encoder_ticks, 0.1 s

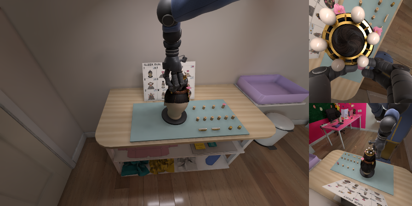R joints 129 10 -120 102 -67 37 -40, 697 30 276, -7 -10 -99, -80 -59 12, 10, tips 0 -18 158, 15 15 160, -15 14 160. Torso joints 584. Base. Camera 138 14 657, 73 15 -66, 20 -98 0
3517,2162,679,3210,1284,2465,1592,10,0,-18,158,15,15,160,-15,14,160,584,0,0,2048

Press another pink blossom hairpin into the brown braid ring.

3516,2161,678,3209,1285,2464,1592,9,0,-19,158,15,15,160,-15,14,160,584,0,0,2048
